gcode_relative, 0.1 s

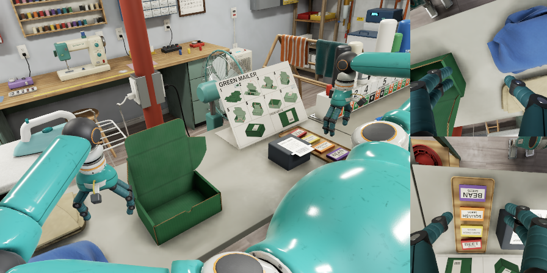R 316 -573 135, 0 3 -100, 9 100 3, 88, tips 0 -53 146, 12 52 147, -12 52 147. L 523 233 174, 10 -3 -99, 50 87 3, 88, tips 0 53 146, 12 -51 147, -12 -52 146. Base. Camera -72 392 674, 66 -56 -49, -68 -73 -9

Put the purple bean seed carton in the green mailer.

T1 G91 G1 X0.0 Y0.0 Z0.0 A0.0 B0.0 C0.0 S88.1
T2 G91 G1 X0.0 Y0.0 Z0.0 A0.0 B0.0 C0.0 S87.3
